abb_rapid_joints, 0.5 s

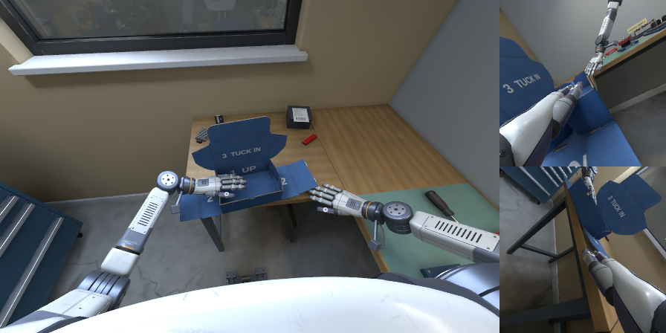R joints -31 75 -14 107 134 -9 -105, 388 -371 841, 36 -2 -93, 56 80 20, 29, tips 56 104 74, 26 143 97, 4 153 102, -17 145 98, -40 123 86. L joints 16 20 -24 85 87 -71 -70, 466 47 868, -7 -47 -88, -14 88 -46, 30, tips 57 -104 74, 27 -144 96, 5 -154 102, -18 -144 98, -39 -122 87. Torso joints 797. Base. Head -7 52. Camera 123 -9 1501, 61 -7 -79, -12 -99 0
T_ROB_R: MoveAbsJ [-30.8,74.8,-14.0,107.1,133.7,-8.9,-105.1], vmax, fine, tool0;
T_ROB_R: g_MoveTo 29.5;
T_ROB_R: Set_thumb [56.0,103.7,74.1];
T_ROB_R: Set_index [26.3,143.1,96.9];
T_ROB_R: Set_middle [4.4,153.4,102.0];
T_ROB_R: Set_ring [-17.2,144.8,97.9];
T_ROB_R: Set_little [-39.7,122.5,85.6];
T_ROB_L: MoveAbsJ [16.2,20.2,-23.7,85.0,87.0,-71.3,-70.2], vmax, fine, tool0;
T_ROB_L: g_MoveTo 30.2;
T_ROB_L: Set_thumb [56.6,-103.7,74.0];
T_ROB_L: Set_index [27.1,-144.2,96.4];
T_ROB_L: Set_middle [4.9,-153.5,101.9];
T_ROB_L: Set_ring [-17.5,-144.3,98.0];
T_ROB_L: Set_little [-39.4,-122.0,86.7];
Set_torso [796.8];
Set_base [0.0,0.0,0.0];
Set_head [-6.7,52.1];

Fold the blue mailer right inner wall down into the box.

T_ROB_R: MoveAbsJ [1.2,74.2,-32.4,97.3,125.2,-33.6,-90.7], vmax, fine, tool0;
T_ROB_R: g_MoveTo 29.8;
T_ROB_R: Set_thumb [56.0,103.8,74.0];
T_ROB_R: Set_index [26.3,143.2,96.7];
T_ROB_R: Set_middle [4.4,153.5,101.5];
T_ROB_R: Set_ring [-18.6,146.1,95.4];
T_ROB_L: MoveAbsJ [15.5,19.8,-23.8,83.5,87.0,-70.9,-72.4], vmax, fine, tool0;
T_ROB_L: g_MoveTo 32.0;
T_ROB_L: Set_thumb [58.1,-102.6,76.1];
T_ROB_L: Set_index [27.1,-144.4,96.7];
T_ROB_L: Set_middle [4.4,-153.3,102.1];
T_ROB_L: Set_ring [-17.6,-144.5,97.8];
T_ROB_L: Set_little [-40.1,-121.9,85.5];
